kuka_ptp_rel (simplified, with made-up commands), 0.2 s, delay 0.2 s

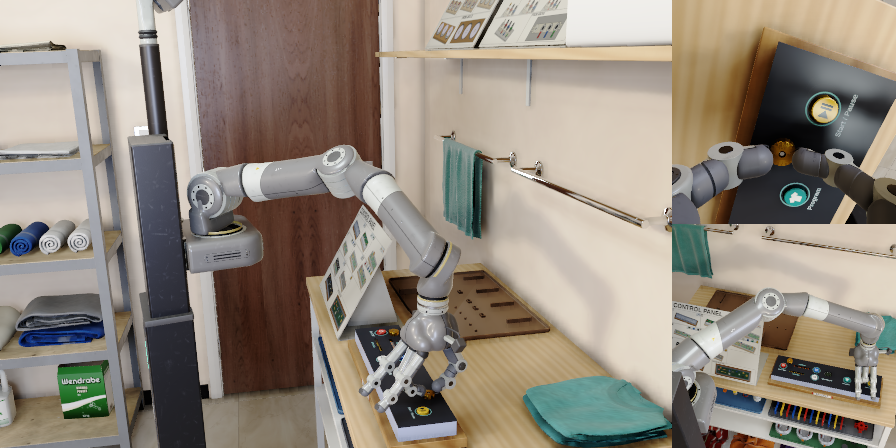R joints 42 76 -54 57 29 83 66, 353 -653 71, -6 0 -100, -100 -6 6, 15, tips 0 -21 158, 30 121 161, 0 17 161, -30 126 156. Torso joints 822. Base. Camera -190 -1717 738, 31 92 -26, 94 -33 -4

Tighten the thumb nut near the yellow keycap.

PTP_REL {A1 0.23, A2 0.54, A3 -0.78, A4 -0.67, A5 0.59, A6 1.08, A7 4.21}
GRIP(0.0)
